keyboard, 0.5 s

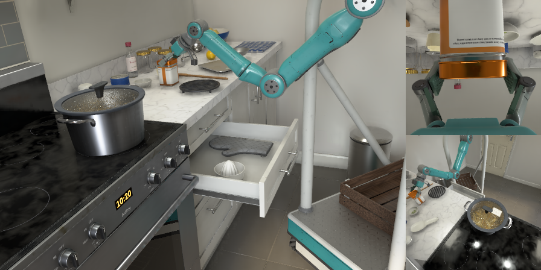R -197 366 1713, -68 63 36, -47 0 -88, 81. Camera 1385, -3 40 92, 100 8 0

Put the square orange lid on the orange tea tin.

> r3 s1 z11
